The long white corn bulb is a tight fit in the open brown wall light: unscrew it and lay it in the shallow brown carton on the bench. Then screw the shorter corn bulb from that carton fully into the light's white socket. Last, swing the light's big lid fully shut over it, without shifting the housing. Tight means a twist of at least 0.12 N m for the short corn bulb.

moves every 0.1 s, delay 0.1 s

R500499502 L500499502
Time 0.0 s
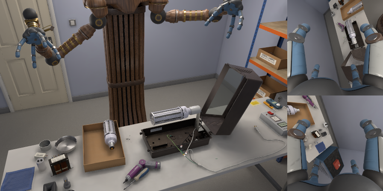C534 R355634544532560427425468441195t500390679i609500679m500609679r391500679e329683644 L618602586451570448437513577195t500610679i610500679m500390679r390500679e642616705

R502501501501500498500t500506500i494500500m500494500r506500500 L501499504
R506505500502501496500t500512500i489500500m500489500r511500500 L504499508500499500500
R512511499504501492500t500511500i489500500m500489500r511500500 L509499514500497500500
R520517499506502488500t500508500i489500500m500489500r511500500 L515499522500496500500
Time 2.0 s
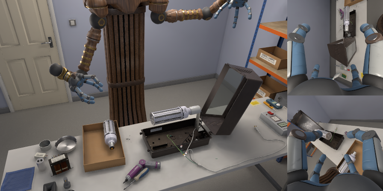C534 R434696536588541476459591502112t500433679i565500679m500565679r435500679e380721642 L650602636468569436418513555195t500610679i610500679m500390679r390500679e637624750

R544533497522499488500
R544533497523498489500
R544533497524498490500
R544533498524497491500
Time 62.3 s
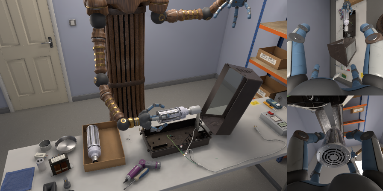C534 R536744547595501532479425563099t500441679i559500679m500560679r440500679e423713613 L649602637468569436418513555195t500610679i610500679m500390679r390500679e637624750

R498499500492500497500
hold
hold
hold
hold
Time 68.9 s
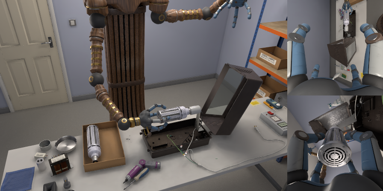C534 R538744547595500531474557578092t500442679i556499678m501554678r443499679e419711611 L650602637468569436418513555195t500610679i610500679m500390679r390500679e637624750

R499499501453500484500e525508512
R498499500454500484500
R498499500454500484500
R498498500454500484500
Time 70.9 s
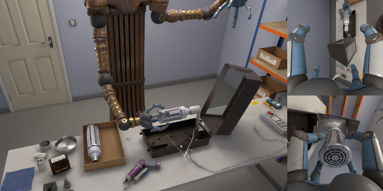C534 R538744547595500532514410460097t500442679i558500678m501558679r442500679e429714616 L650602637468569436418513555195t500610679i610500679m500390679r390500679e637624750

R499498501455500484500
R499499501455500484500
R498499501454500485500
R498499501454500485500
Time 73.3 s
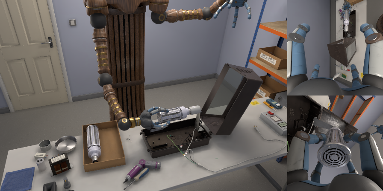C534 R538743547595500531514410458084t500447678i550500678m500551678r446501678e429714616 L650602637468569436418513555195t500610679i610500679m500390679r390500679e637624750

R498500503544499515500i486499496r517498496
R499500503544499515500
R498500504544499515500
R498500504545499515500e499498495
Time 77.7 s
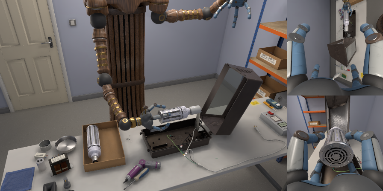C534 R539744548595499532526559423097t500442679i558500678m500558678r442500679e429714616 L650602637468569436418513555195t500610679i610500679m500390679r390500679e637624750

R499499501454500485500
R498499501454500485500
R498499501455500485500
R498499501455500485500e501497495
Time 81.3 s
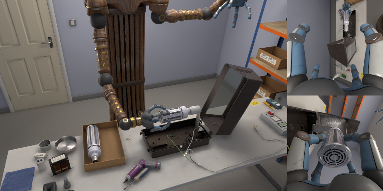C534 R540744547595500531522428434084t500448678i550501678m500551678r446502678e429714616 L650602637468569436418513555195t500610679i610500679m500390679r390500679e637624750

R499500503545499515500
R498500504545499515500t500511497m499484496r518497495
R498500504545499515500
R498500504545499515500
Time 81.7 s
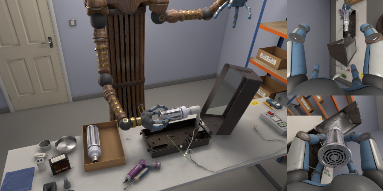C534 R540744547595500531530482406084t500448678i550502678m500552678r446502678e429714616 L650602637468569436418513555195t500610679i610500679m500390679r390500679e637624750

R498500504544499515500e500495494
R498500504544499515500e499495494
R498500504545499515500e500496495
R498500505545499514500
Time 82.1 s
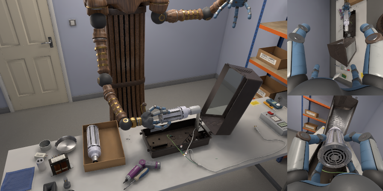C534 R540744547595500531525558422084t500448678i550501678m501552678r447502678e428714616 L650602636468569436418513555195t500610679i610500679m500390679r390500679e637624750

R498500505545499514500
R498499505545499515500
R498499505545499515500i485499496m496483495r516495496
R498499505545499514500
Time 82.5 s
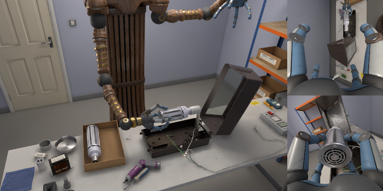C534 R541744547595500530507597477084t500448678i551501678m502552678r448502678e428714616 L650602636468569436418513555195t500610679i610500679m500390679r390500679e637624750

R497499505545499514500
R497499504545499514500e498497495
R497499504545499514500e498497494
R497498504544499515500i484501496m495485496e500497495
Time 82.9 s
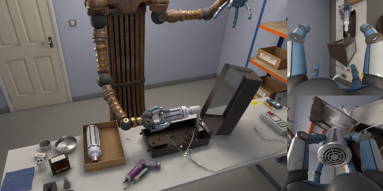C534 R541744547595500531486589543084t500447679i551500678m502550678r448501678e427714615 L650602637468569436418513555195t500610679i610500679m500390679r390500679e637624750

R498498504540499513500e501496496
R497498503534500511500e501496496
R497498503527500509500
R497498503522499507500
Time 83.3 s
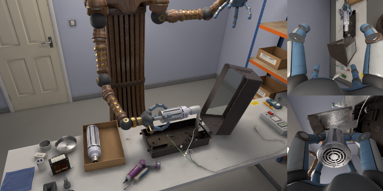C534 R541744548595501530474552581084t500446679i551500678m501550678r447500679e426714616 L650602637468569436418513555195t500610679i610500679m500390679r390500679e637624750

R497498502517499505500
R497498502514499504500m497487496r516498495
R497498502512500504500
R497498502511500504500
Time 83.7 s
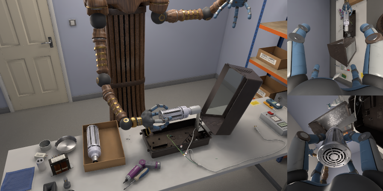C534 R541744548595501531471531590084t500446679i551499678m501550678r447500679e426714615 L650602637468569436418513555195t500610679i610500679m500390679r390500679e637624750

R497498502512499503500
R497499502512499503500
R497499502512500504500
R497499502512500504500i484505495m495487496r515496495
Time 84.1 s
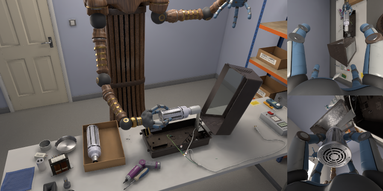C534 R541744548595501531469514594084t500446679i551496678m502550678r448502678e426714615 L650602637468569436418513555195t500610679i610500679m500390679r390500679e637624750

R498499501496500498500
Rt501513496i484510495r514493496
hold
Ri485505496m501487497r516498496
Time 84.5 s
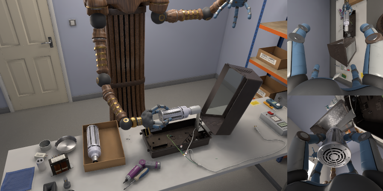C534 R541744548595500531470519593084t500447679i551500678m498550678r447499678e427714615 L650602637468569436418513555195t500610679i610500679m500390679r390500679e637624750

hold
Rt501509498i491504498m502490498r511498498
R498498502t500496503i515503505m501507504r484498505
Rt500469506i555502502m501529506r450499503
Rt500455503i586499484m501552502r420501487
Rt500455496m501544497r432502480
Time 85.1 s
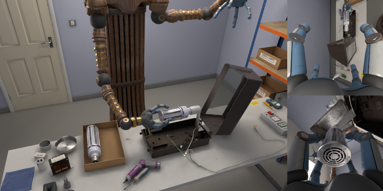C534 R540744548595500531470518594122t500427684i586502684m499569684r414498684e427714615 L649602637468569436418513555195t500610679i610500679m500390679r390500679e637624750

Ri540498478m501529495r458501478
Rt500492497i517499487m500514496r481500486
Rt500496499r491500492
Rt500498500
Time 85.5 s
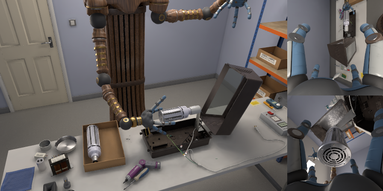C534 R541744548595500531470518594195t500393679i643500660m500607679r357500660e427714615 L650602637468569436418513555195t500610679i610500679m500390679r390500679e637624750

Rt500498500
Rt500499500m500501500
R496496500t500508499m500494500
R490491498499500500500t500512499m500488500
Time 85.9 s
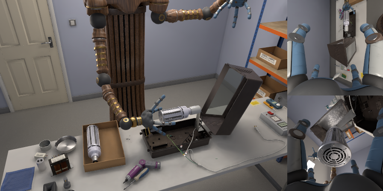C534 R540743548595500531470518594195t500393679i645500658m500608679r354500657e426714615 L650602637468569436418513555195t500610679i610500679m500390679r390500679e637624750

R483481495497500500500t500511500m500488500
R477468493494501501500t500508500m500489500
R476457495490502502500t500506500m500488500
R480448497486503503500t500505500m500488500
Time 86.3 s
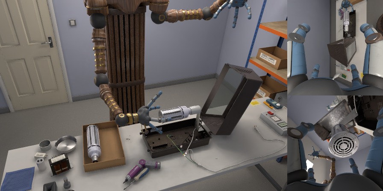C534 R532731545596505529471526592165t500406679i645500658m500591679r354500657e420717619 L650602636468569436418513555195t500610679i610500679m500390679r390500679e637624750

R487448500484504503500t500506500m500488500
R495459501486503502500t500507500m500488500
R500471503490501501500t500508500m500488500e495499497
R502476503491501501500t500508500m500488500
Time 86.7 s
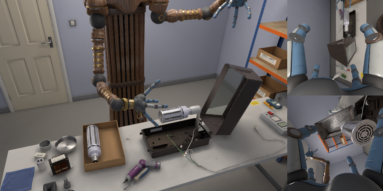C534 R529713545596515522474543586142t500415679i645500658m500576679r354500657e416718622 L650602637468569436418513555195t500610679i610500679m500390679r390500679e637624750

R502476502491501502500t500508500m500488500
R502475503491501502500t500508500m500488500e509499500
R502477504492501501500t500509500m500488500e523502506
R503483505494501501500t500509500m500488500e531503509
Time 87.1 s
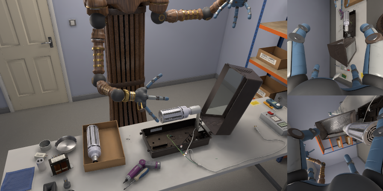C534 R531704545596521518474553580116t500426679i645500658m500562679r354500657e419719623 L649602636468569436418513555195t500610679i610500679m500390679r390500679e637624750

R504487504495501501500t500510500m500488500e530502507
R504488504495500501500t500512500m500488500e525500505
R504488503495500501500t500512500m500488500e520499502
R503487503495501501500t500512500m500488500e516498501
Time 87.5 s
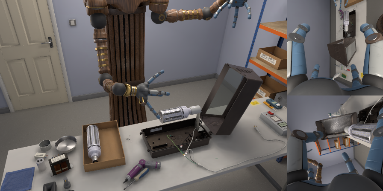C534 R533698547596524515473559576087t500440679i645500658m500547679r354500657e430720626 L650602637468569436418513555195t500610679i610500679m500390679r390500679e637624750

R503487503496501502500t500512500m500487500e515498501
R503486504496501502500t500513500m500487500e514498500
R504486504495500501500t500512500m500487500e513498499
R504487504495500501500t500513500m500487500e511497499
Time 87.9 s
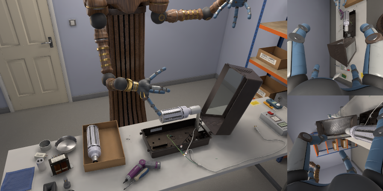C534 R535693548595528513472563572056t500456679i645500658m500532680r354500657e435719627 L649602637468569436418513555195t500610679i610500679m500390679r390500679e637624750

R508482506493500502500t500513500m500493500e515495499
R517469510488501504500t500513500m500494499e526492497
R528458515483501506500t500513500m500497499e534488494
R537454519481500508500t500504498i499500501m500491496r501500501e537483490
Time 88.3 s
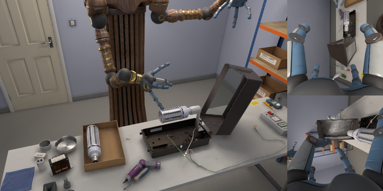C534 R541684550594533508470571564033t500471679i646500658m500524679r354500657e441718627 L649602637468569436418513555195t500610679i610500679m500390679r390500679e637624750

R542454522480499509500t500502500i501500500m500499500r499500500e537479487
R547457523480499509500t500503499m500497499r500500501
R549461523481499509500t500511496i497500503m500490495r505500504
R552466523482498509500t500502500i499500500m500502501r501500501
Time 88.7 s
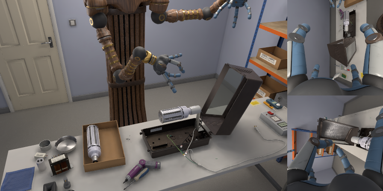C534 R564664560588548496457582537018t500479677i645500658m500517677r356500659e461707621 L650602637468569436418513555195t500610679i610500679m500390679r390500679e637624750

R554470524482498510500i501500499r497500497
R555475525482497510500r495500496
R556479524483497510500t500499501r496500497
R557484523484497510500r498500498e542465502
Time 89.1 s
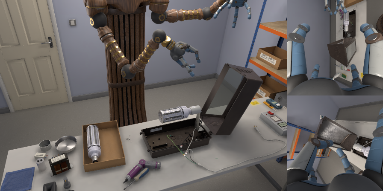C534 R585654568581558487444582516024t500478679i646500657m500521679r355500659e473696617 L650602637468569436418513555195t500610679i610500679m500390679r390500679e637624750

R557488522484496511500m500501500e547464512
R556493521484495511500
R554497519485496511500r497500498
R549502515486496511500
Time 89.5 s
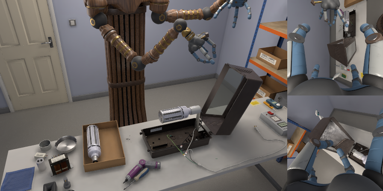C534 R611650577571567477431572494025t500478679i646500657m500522679r356500660e491681620 L650602637468569436418513555195t500610679i610500679m500390679r390500679e637624750

R545505512487495511500r498500498
R540508509489496509500
R534511506491497507500
R528514503494497505500
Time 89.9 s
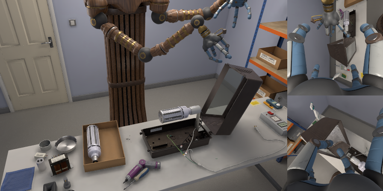C534 R632653581561573468420556476025t500478679i646500657m500522679r353500657e506662624 L650602637468569436418513555195t500610679i610500679m500390679r390500679e637624750

R524514500497498503500
R519514499
R514513499
R509510499500500499500
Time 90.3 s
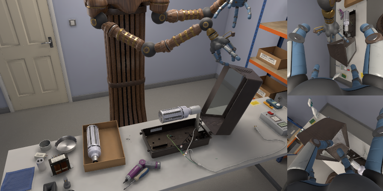C534 R641658581559574467419552473025t500478679i646500657m500522679r354500657e509656626 L650602637468569436418513555195t500610679i610500679m500390679r390500679e637624750

R505507499e503491500
R506508501
R509510504
R512514507
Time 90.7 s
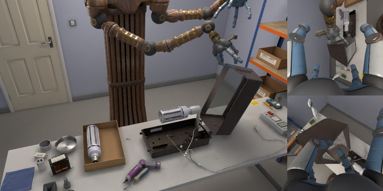C534 R646663581559574467419553474025t500478679i646500657m500522679r354500657e511653627 L649602637468569436418513555195t500610679i610500679m500390679r390500679e637624750

R514516507
R511516506
R507515504
R502513502
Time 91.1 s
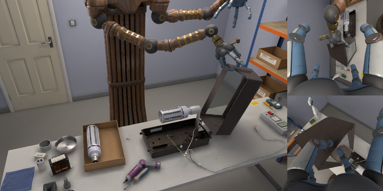C534 R652669583559574467419552474025t500478679i646500657m500522679r354500657e513651630 L650602637468569436418513555195t500610679i610500679m500390679r390500679e637624750

R499511502
R496508501
R494505501
R494502501
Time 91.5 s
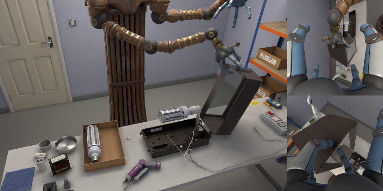C534 R652674583559574467419553474025t500478679i646500657m500522679r354500657e513654631 L649602637468569436418513555195t500610679i610500679m500390679r390500679e637623750

R496500501
hold
hold
R492499499t500502499
R486497497500500499500
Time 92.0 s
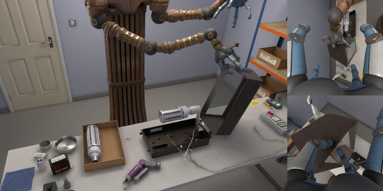C534 R652674583559574467419553473026t500476679i646500657m500522679r354500657e512655630 L650602637468569436418513555195t500610679i610500679m500390679r390500679e637624750

R480495494
R474493492501500498500t500504498
R466490489501500497500e483522486
R458486485501500496500t500515494e478526484
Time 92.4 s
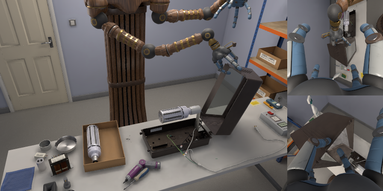C534 R645673581561573468421555473035t500467683i646500657m500522679r354500657e506665626 L651602637468569436418513555195t500610679i610500679m500390679r390500679e637623750

R451487483501501496500t500517493e476527486
R449488482502501495500t500519492e475527488
R450491482502501495500t500519491e475526490
R453495484502500496500t500518491e477524492 L499499502
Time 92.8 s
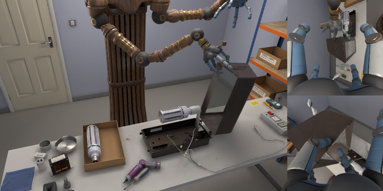C534 R629669576565569469424559474032t500471682i646500657m500522679r354500657e497676622 L649602636468569436418513555195t500610679i610500679m500390679r390500679e637623750

R454499484502500497500t500517491e476523493
R454501484502501497500e475523495
R453503484502501497500t500517491e474523496 L498499501
R453506484502501497500
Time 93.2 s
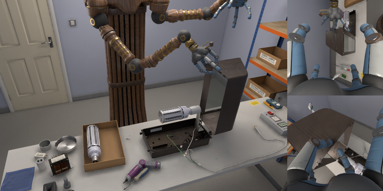C534 R609667569570565470429566476026t500476679i646500657m500522679r354500657e482690619 L650602637468569436418513555195t500610679i610500679m500390679r390500679e637624750

R452508484502500497500
R453511484501500497500t500515492
R454513484501501498500
R456515485502501498500
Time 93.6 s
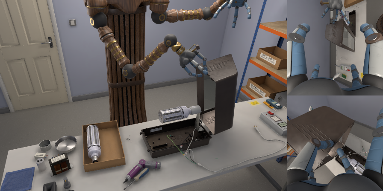C534 R590669563575560472434571477022t500480677i646500657m500522679r354500657e470701620 L649601637468569436418513555195t500610679i610500679m500390679r390500679e637624750

R457517485502500498500t500511494
R458518486502500498500t500509496e472519504
R458520486502500498500t500507497
R459522487502500498500t500504498
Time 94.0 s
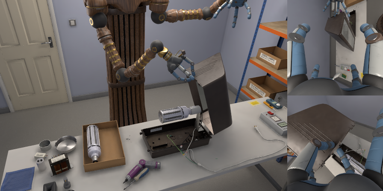C534 R572674557578556473438575479017t500485675i646500657m500522679r354500657e458710623 L649602637468569436418513555195t500610679i610500679m500390679r390500679e637624750

R460524487502500498500t500502499
R462524488501500497500t500499500
R465524489502500496500t500498501
R468524490502500496500t500496503
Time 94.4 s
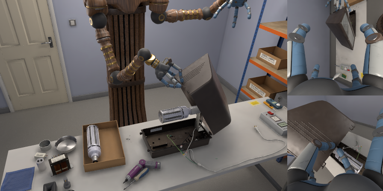C534 R555683551581552474442579480016t500486674i646500657m500522679r354500657e447717629 L649602637468569436418513555195t500610679i610500679m500390679r390500679e637624750

R469525490502500495500t500494504
R470526491502500495500t500493504
R472527491502500495500t500492504
R474527492502500495500t500489504m500503500
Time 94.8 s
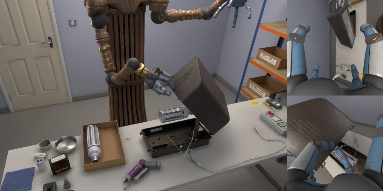C534 R541693547585546475449584483019t500483676i646500657m500522679r354500657e437723637 L649601637468569436418513555195t500610679i610500679m500390679r390500679e637624750

R477525493502500495500t500489504
R481522495502500495500t500490503
R484520496502500495500t500488503m500504500
R487518497502499495500
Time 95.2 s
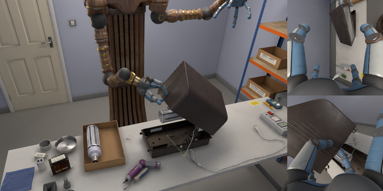C534 R531703543588540476456589486034t500474679i646500657m500528680r354500657e431727643 L649601636468569436418513555195t500610679i610500679m500390679r390500679e637624750

R487518497502499495500t500489501m500502499
R487517497501500495500m500501499
R487517497501500495500t500491500m499502498
R488516497501499495500t500493500m499500498
